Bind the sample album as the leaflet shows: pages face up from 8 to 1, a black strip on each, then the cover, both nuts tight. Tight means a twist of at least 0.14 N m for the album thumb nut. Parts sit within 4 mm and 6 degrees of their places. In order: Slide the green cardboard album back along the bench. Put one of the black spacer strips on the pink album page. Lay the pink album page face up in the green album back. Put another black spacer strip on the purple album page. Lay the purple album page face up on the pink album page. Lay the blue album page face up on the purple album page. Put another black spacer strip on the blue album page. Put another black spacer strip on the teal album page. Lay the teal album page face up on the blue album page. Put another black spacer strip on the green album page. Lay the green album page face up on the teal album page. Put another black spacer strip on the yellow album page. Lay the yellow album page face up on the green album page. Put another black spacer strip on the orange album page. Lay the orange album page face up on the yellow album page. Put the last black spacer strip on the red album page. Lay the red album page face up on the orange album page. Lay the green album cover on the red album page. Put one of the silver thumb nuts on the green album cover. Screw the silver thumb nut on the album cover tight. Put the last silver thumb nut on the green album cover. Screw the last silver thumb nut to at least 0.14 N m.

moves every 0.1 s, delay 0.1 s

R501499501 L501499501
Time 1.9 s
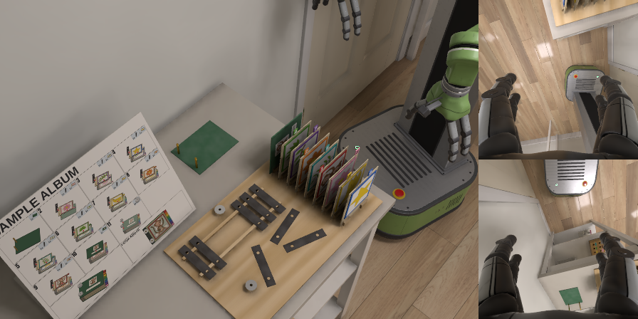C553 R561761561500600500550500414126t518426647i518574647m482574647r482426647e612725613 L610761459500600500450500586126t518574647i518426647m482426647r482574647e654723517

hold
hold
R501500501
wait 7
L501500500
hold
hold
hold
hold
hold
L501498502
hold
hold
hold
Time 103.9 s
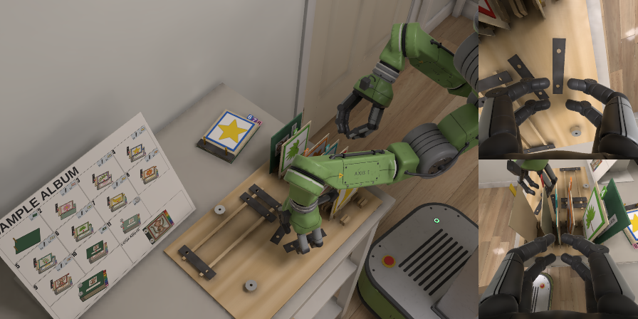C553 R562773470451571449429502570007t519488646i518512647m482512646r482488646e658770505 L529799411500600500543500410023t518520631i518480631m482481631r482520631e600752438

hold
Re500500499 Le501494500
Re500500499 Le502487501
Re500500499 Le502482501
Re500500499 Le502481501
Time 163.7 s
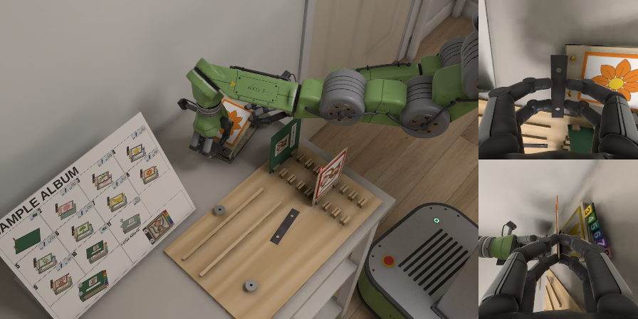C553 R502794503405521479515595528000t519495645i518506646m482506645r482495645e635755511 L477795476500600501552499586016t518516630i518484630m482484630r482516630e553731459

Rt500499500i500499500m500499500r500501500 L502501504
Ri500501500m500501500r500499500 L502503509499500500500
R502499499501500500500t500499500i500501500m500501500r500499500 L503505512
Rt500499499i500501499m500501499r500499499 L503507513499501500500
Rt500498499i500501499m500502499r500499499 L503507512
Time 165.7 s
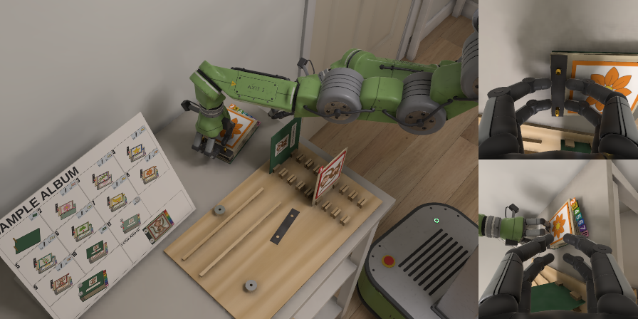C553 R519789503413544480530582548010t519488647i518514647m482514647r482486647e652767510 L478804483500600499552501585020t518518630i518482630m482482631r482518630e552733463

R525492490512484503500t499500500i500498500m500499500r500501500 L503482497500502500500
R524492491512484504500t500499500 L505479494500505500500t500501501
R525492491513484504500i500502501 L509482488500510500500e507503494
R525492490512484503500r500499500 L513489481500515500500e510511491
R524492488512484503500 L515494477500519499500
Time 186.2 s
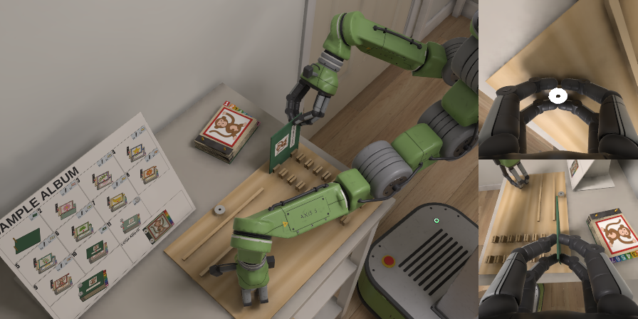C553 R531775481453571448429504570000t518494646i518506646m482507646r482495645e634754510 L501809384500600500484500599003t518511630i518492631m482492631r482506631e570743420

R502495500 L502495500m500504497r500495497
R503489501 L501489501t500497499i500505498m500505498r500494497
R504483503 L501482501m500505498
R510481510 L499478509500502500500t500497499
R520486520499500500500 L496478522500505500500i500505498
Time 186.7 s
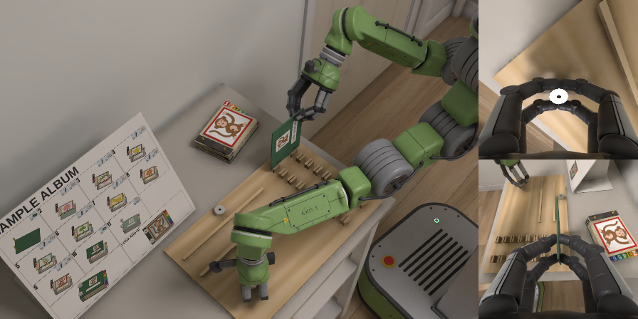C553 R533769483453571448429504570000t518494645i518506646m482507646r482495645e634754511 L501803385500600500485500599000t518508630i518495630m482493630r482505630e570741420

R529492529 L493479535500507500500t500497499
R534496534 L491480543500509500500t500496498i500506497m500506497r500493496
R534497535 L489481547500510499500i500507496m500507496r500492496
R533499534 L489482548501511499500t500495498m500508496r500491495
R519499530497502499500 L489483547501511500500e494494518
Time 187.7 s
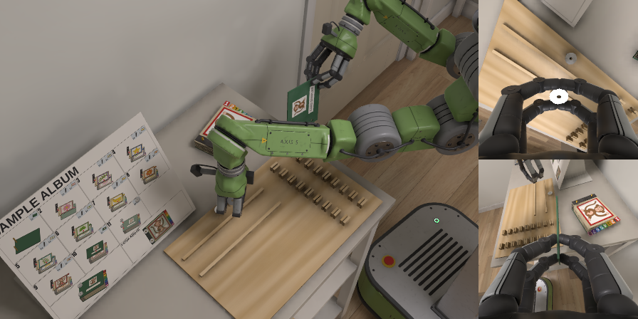C553 R543768507447563443439518577000t518494645i518506646m482507646r482495645e644761522 L490786429500600499519501598000t518506630i518497630m482493630r482505631e567735438

R490505502485514499500 L490480547501511500500t500497498i500505497r500493496
R490506501485514499500 L490482547500511500500
R489505502485514498500 L489482547500511500500t500497498
R490506502485514498500 L489483547501510500500
R490505502485514499500e505504499 L490482544501510500500e484487519
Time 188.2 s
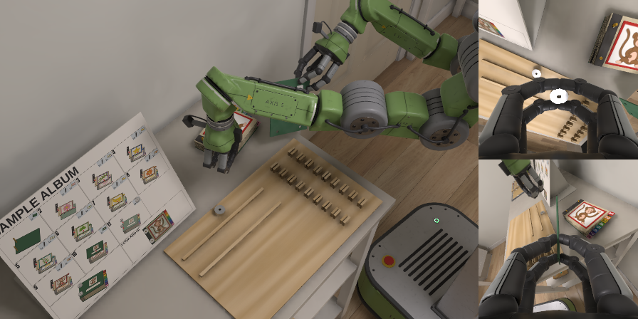C553 R536771509434549443462543582000t518494645i518506646m482507646r482495645e647764522 L483776456500600499539501592000t518506630i518497630m482493630r482505631e559726450

R490505501485514499500 L492484540501509500500
R490505501486514499500 L493486534501508500500
R491506501486514498500 L495489528500506500500
R490505500485513498500 L497491520500504501500
R490504500485513499500 L498493514500503501500
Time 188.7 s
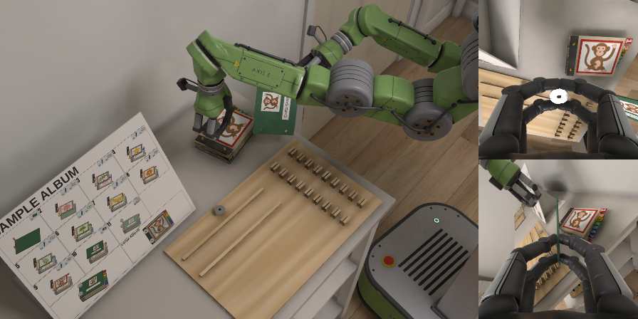C553 R529773510422537449483565574000t518494645i518506646m482507646r482495645e651766520 L479770472501600499550500587000t518506630i518497630m482493630r482505631e554720458

R489504500485514499500 L499495508501502501500
R488506500486514499500 L500497504
R486507499486514498500
R484508498485514498500
R482509498485513499500 L502499500
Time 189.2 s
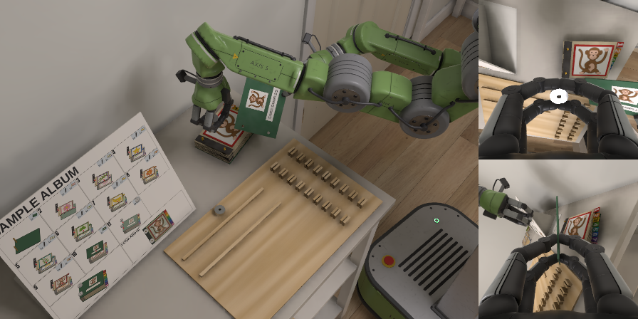C553 R522776510413529459499581559000t518494645i518506646m482507646r482495645e652767518 L478769475500600500551500586000t518506630i518497630m482493630r482505631e553719459

R480511496486513499500
R479511496487513498500
R479511495488512498500
R481509495489510499500
R485507495492508499500
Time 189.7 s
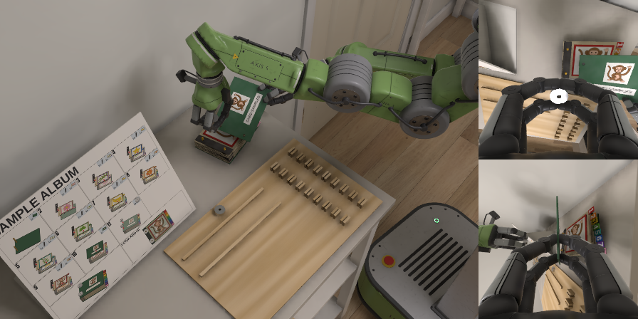C553 R511782509407523473512592536000t518494645i518506646m482507646r482495645e647764515 L478769475500600500551500586000t518506630i518497630m482493630r482505631e553719459

R489505497494506499500
R493503498496505500500
R497502499497503500500
R499499499
R500498499
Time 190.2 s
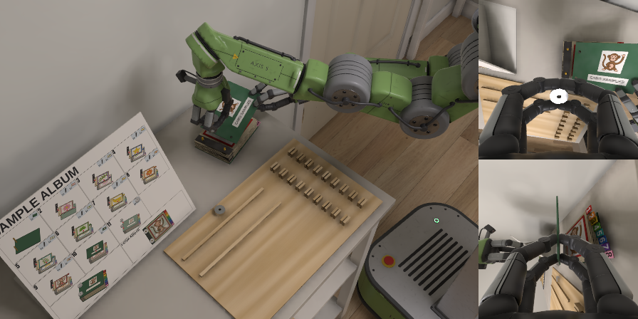C553 R506785508405522479516595526000t518494645i518506646m482507646r482495645e642761513 L478769475500600500551500586000t518506630i518497630m482493630r482505631e554719459

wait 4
Ri500457464r500540468
hold
hold
R501500498499501500500
R499502496
R497504493498500501500
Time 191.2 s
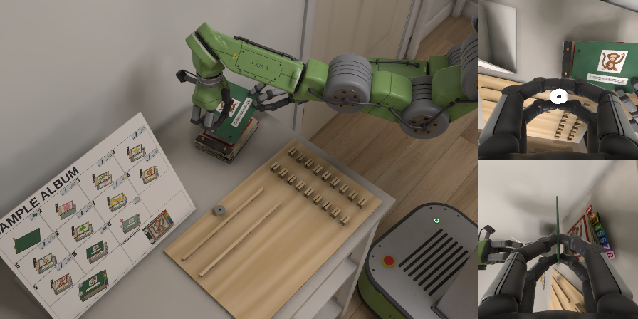C553 R505785507405522479516595525000t518494645i518506646m482507646r482495645e641760512 L478769475500600500551500586000t518506630i518497630m482493630r482505631e553719459

R495505492498500501500
R495505491
R496504491
R499504493
R500504496
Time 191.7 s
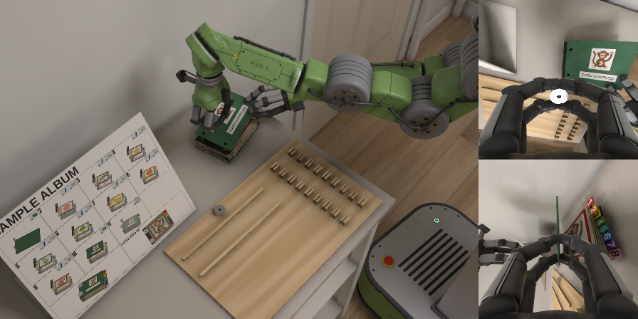C553 R502788504404521479515596524000t518494645i518506646m482507646r482495645e637757511 L478769475500600500551500586000t518506630i518497630m482493630r482505631e553719459

R502504499
R502504500
R502505500
R502504500
hold
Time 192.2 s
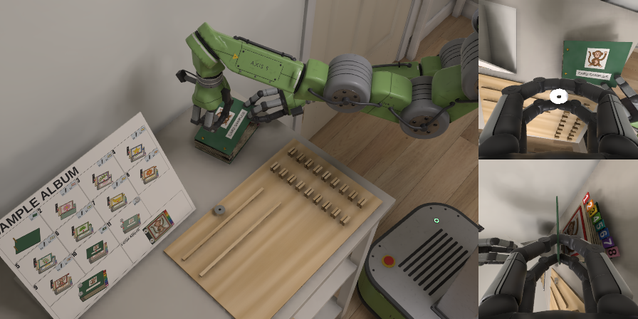C553 R501791503404521479515596524000t518494645i518506646m482507646r482495645e636756511 L478769475500600500551500586000t518506630i518497630m482493630r482505631e554719459

R502500500
hold
hold
hold
R503498500t500516491i500475485m500475486r500523487 L502501501500498500500
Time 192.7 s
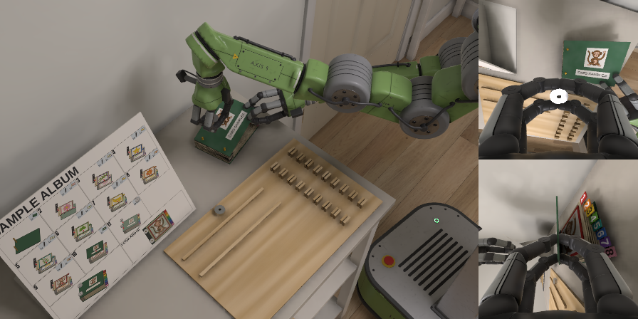C553 R501792503404521479515596524000t518494645i518506646m482507646r482495645e635755511 L478769475500600500551500586000t518506630i518497630m482493630r482505631e554719459

Rt500501500i500499500m500499500r500501500 L501504502500496500500
R503498499t500499500i500501500m500501500r500499500 L500509505500491500500
Rt500499500i500501500m500501500 L499513508500487500500
R503498499t500499499i500501499m500501499r500499499 L500516509500484500500
Rt500498499i500501499m500501499r500498499 L499517510500483500500
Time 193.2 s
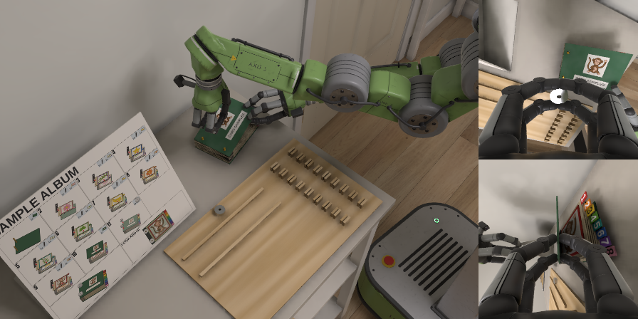C553 R502792503404521479515596524001t518491646i518509646m482510646r482492646e636756511 L478775478501600500535500594000t518506630i518497630m482493630r482505631e553720460

R503499499500500498500t500492500i500508500m500507500r500492500 L499518510500482501500
R502499499501501496500r500492501e500499500 L499517509500482501500t500496498i500506496m500508496r500492495e496509506
R502499500502502492500t500495501e499500499 L500515508500485501500i500507496r500491495e496512505
R502499500503502489500e498499499 L500512507500487500500t500496497m500509495r500491494e496509504
R502500501503503488500m500501500e496494498 L500511507500488500500t500497498i500505497m500506497r500493496
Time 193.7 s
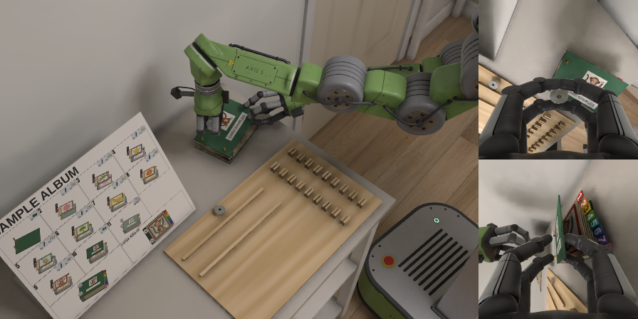C553 R502793502406529481523594525017t518484646i518517646m482516646r482484646e636756510 L476783482501600500510500600000t518506630i518497630m482493630r482505631e551723462

R504502501504503486500 L499513508500487501500
R507501502504503486500e495494498 L500515508500485501500
R514499504503503489500e504504499 L500515508500485501500m500507497
R520496505 L499513507500486501500t500496498i500506496m500508496r500492495
R519489505502499498500 L500511507500488500500t500497498i500505497m500507496r500493496
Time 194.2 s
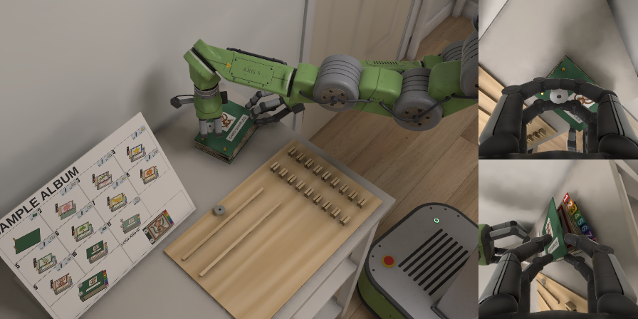C553 R506794504413548487543585529018t518483646i518517646m482517646r482484646e637756509 L475791486501600500484500599000t518506630i518497630m482493631r482505631e550725464

R512483504505497500500t500498500i500502500m500502500r500497500 L501508505500491500500t500496498i500506496m500508496r500492495
R499484502510494501500 L501506504500494501500t500497498i500505497m500507496r500493496
R488494501515492500500t500498500m500502500e483486501 L501504502500495501500
R482498500517490500500e476479501 L501502501
R482500500518490500500e475477501
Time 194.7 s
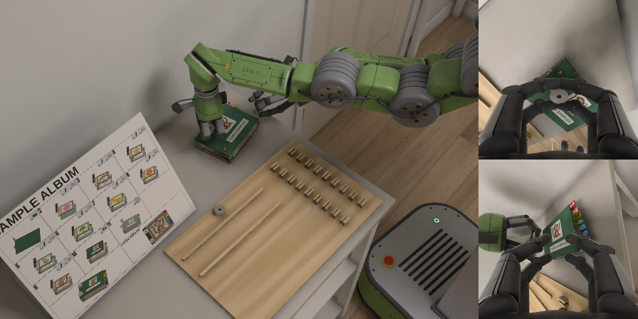C553 R505789505415551487540578549022t518481647i518519646m482519646r482481646e636755510 L475795488501600500471501596000t518506630i518497630m482493630r482505631e548725466

R483499501518490501500
R483498501517490501500e475473501
R487501500514492500500e477473501
R491504500511494500500e481474500
R496508500
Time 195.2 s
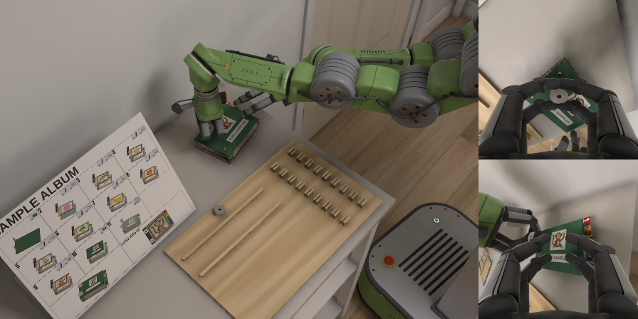C553 R497791506417554489530561574022t518481647i518519646m482519646r482481646e625743510 L475795488500600500471500596000t518506630i518497630m482493630r482505631e549725466

R500508500502499501500
R502509500
R503506500500500500500
R503505500
Rm500503501
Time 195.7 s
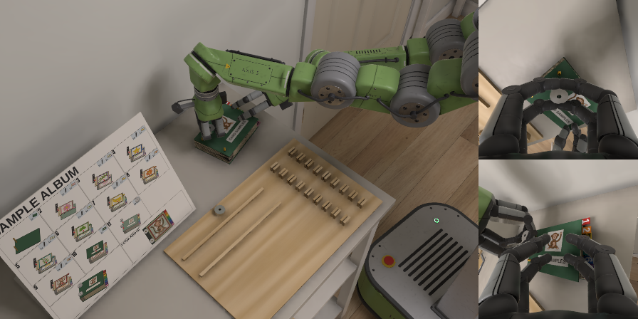C553 R496794506416554489528559575022t518481647i518519646m482516645r482481646e623739510 L475795488500600500471500596000t518506630i518497630m482493630r482505631e549725466

hold
Rm500506502
hold
Rm500507502
Rm500508502 Lt500496498i500506496m500508496r500492495
Rm500509503 L499500499t500492494i500512491m500514491r500486490
L496502498t500488491i500519486m500520485r500480484
Rm500510503 L492505497t500487491i500519485m500520485r500479484
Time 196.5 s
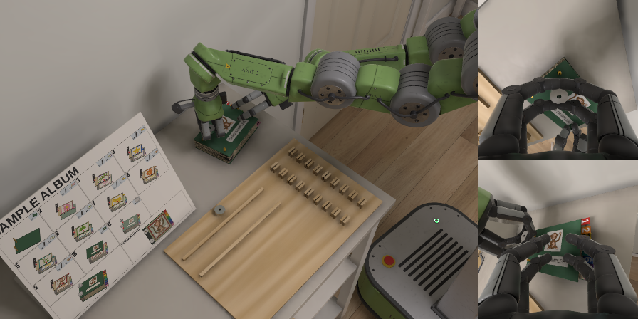C553 R495794506417554489529559575022t518481647i518519646m482516646r482481646e622738510 L475795488500600500471500596000t519506630i518497630m482494630r482505631e548724466

Rm500510503 L489507496
Rm500511503 L490506496t500486490i500520484m500521485r500478484
L493505497t500485488i500522481m500524482r500476481
Rm500512503 L498506499t500483486i500525478m500526479r500474478
L500505500t500486490i500521483m500523484r500478483e498504500
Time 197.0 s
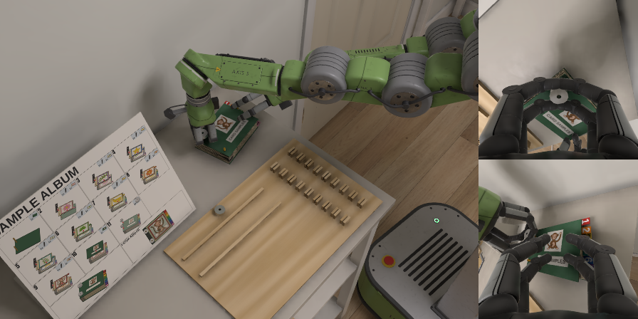C553 R495794506417554489529559575022t518481647i518519646m482516646r482481646e622738510 L470799487501600500471501596000t519505630i518497630m482494630r482504630e542720466

Rm500513503 L501505500t500488491i500518486m500520487r500481486e501507500
Re500499500 L501503500t500489492i500517487m500518488r500482487e500506500
Rm500513503 L502503499
Rm500513503 Lt500488490i500519485m500520485r500481485
Rm500513503 Lt500486489i500520483m500522483r500479483
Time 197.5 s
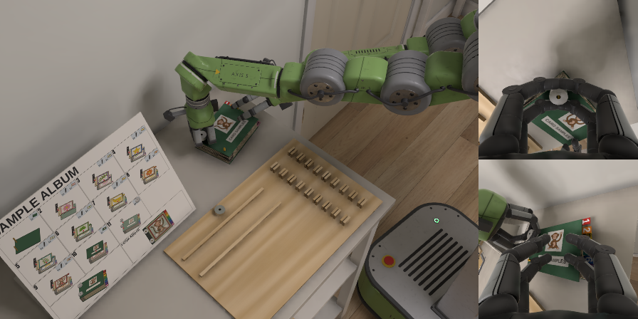C553 R495793506416554489528560575022t518481647i518519646m482517646r482481646e622738510 L469800487500600500471500596000t519505630i518497630m482495630r482504630e542722466

Rm500514503
hold
Li500520484m500521484
Rm500515503 L502501499t500487490
L502500500r500479484
hold
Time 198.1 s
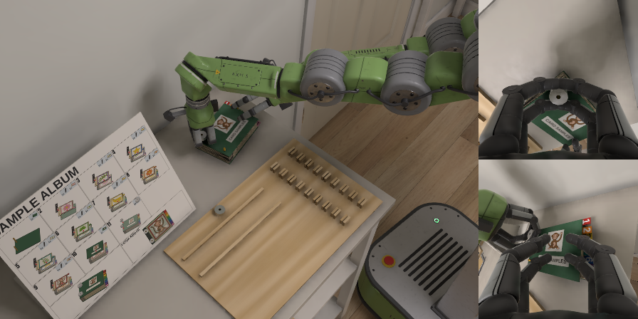C553 R495793506416554489528560575022t518481647i518519646m482518646r482481646e622739510 L469800487500600500471500596000t519505630i518497630m482495630r482504631e542723466

hold
Rm500515503 L503500500i500519484r500480484
hold
Rm500516504 Li500519485m500520485
L502500500t500488491r500481485
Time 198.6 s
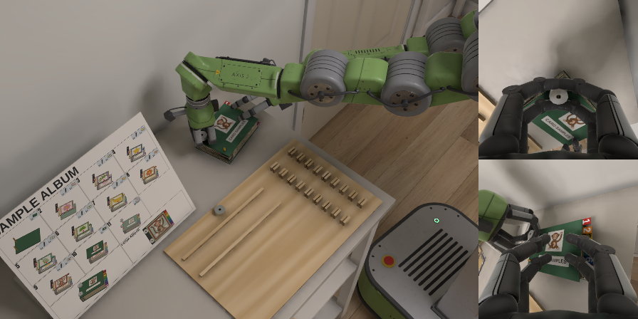C553 R495793506417554489528560575022t518481647i518519646m482518646r482481646e622739510 L469801487500600500471500596000t519505630i518497630m482495631r482504631e542723466

L502500500
L502500500
Rm500517503 L502501500i500518486
hold
L501501500m500519486
hold
Rm500517504
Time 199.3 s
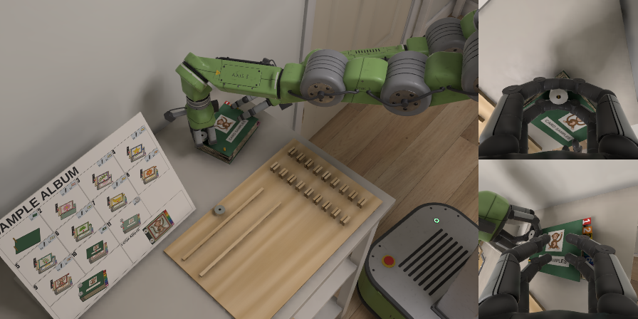C553 R495793506416554489528560575022t518481647i518519646m482518646r482481646e622739510 L469801487500600500471500596000t519505630i518497630m482495631r482504631e542723467

hold
hold
L502500499500522500500
R504506500m500517503 L502500499500545500500
L502500500500556500500r500481486
L502500500500556499500m500518486r500482486
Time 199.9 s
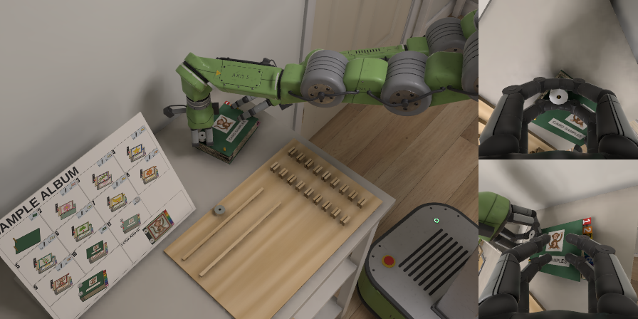C553 R495793506416554489528560575022t518481647i518519646m482519647r482481646e622739510 L469801487500600500500500600000t519505630i518497630m482496631r482504631e542724466

L502500500500556499500t500489492i500517487
L502500500501557500500
L502500500501557500500
Rm500518503 L502500499500557500500m500518487
L502500499500556500500
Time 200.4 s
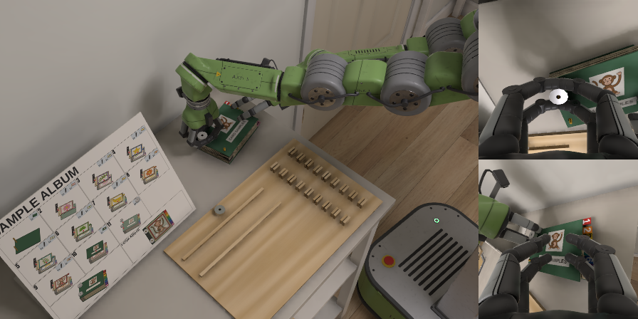C553 R495793506416554489528560575022t518481647i518519646m482518647r482481646e622739510 L469801487500600500590500545000t519505630i518497630m482496631r482504631e543726466

L502500500500557500500
L502500499500556500500
L502500499500557500500r500483487
L502500499500557500500
L502500499500557500500i500516488m500517487
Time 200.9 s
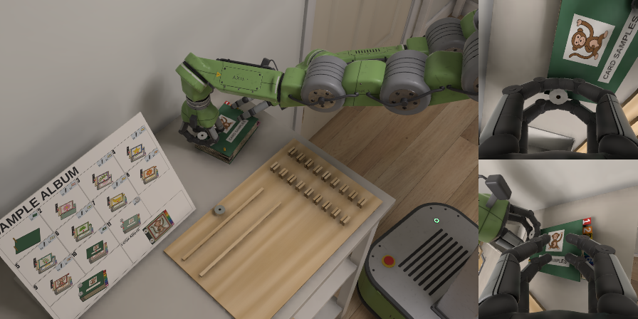C553 R495793506416554489528560575022t518481647i518519646m482519647r482481646e622739510 L469801487500600500585500448000t519505630i518497630m482496631r482504631e543728466

L502500499500556500500
L502500499500556500500
Rm500519503 L502500499500557500500
L502500499500557500500
L502500499500556500500
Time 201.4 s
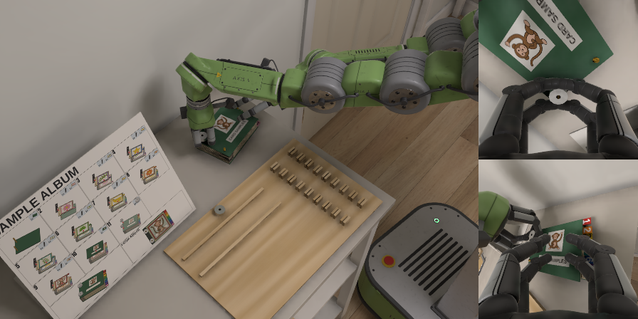C553 R495793506416554489528560575022t518481647i518519646m482519647r482481646e622739510 L469801487500600500512500401000t519505630i518497631m482496631r482504631e543729466

L502500499500556500500
L501500499500557500500
L501500499500557500500
L501500499500556500500
L502500499500556500500
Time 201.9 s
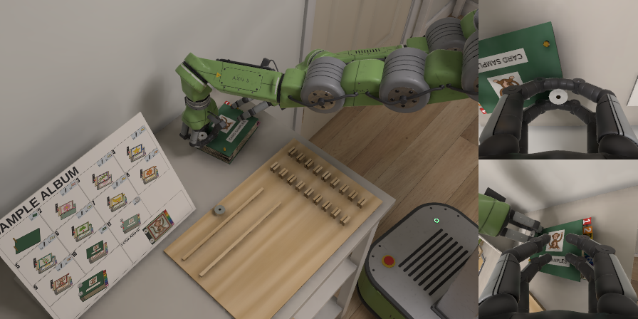C553 R495793506416554489528560575022t518481647i518519646m482519646r482481646e622739510 L469801487501600500416500445000t519505630i518497631m482496631r482504631e543728466

L502500499500556500500
L501500499500557500500
L501500499500557500500
L501500500501553500500t500490493m500516488r500484488
L501500500501534500500t500495495i500509492m500510492r500490492
